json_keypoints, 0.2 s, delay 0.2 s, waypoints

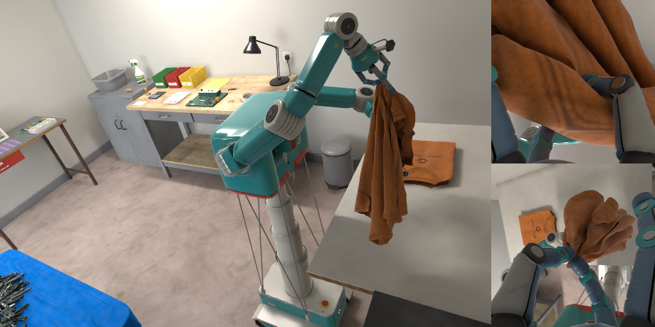R 506 -62 1545, 38 32 -87, -72 -49 -50, 0, tips 0 -8 121, 75 0 122, 0 5 118, -75 0 122. L 486 -16 1147, 1 -100 -3, 100 1 -2, 19, tips 0 19 123, 97 0 108, 0 -14 124, -97 0 108. Base. Camera 759 -1075 2000, -54 65 -54, 84 50 -23
{"right": {"points": [460.5, -99.9, 1649.3, 513.6, -56.7, 1550.3, 499.2, -66.5, 1540.3], "thumb": [0.0, -7.6, 120.6], "index": [75.4, 0.0, 121.7], "middle": [0.0, 5.0, 118.2], "ring": [-75.3, 0.0, 121.7]}, "left": {"points": [484.7, 104.2, 1150.6, 505.9, -15.4, 1146.9, 466.8, -16.0, 1147.6], "thumb": [0.0, 18.9, 123.4], "index": [96.9, 0.0, 107.9], "middle": [0.0, -13.5, 123.6], "ring": [-96.9, 0.0, 107.9]}, "base": [0.0, 0.0, 0.000]}

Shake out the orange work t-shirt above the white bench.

{"right": {"points": [459.8, -99.5, 1650.6, 512.9, -56.3, 1551.5, 498.5, -66.1, 1541.6], "thumb": [0.0, 14.9, 101.7], "index": [75.5, 0.0, 121.6], "middle": [0.0, -22.9, 92.5], "ring": [-75.9, 0.0, 121.9]}, "left": {"points": [484.4, 103.7, 1150.5, 496.1, -16.1, 1147.0, 476.1, -16.4, 1147.3], "thumb": [0.0, 10.0, 123.1], "index": [97.1, 0.0, 108.3], "middle": [0.0, -4.0, 123.4], "ring": [-97.1, 0.0, 108.3]}, "base": [0.1, 0.0, 0.000]}
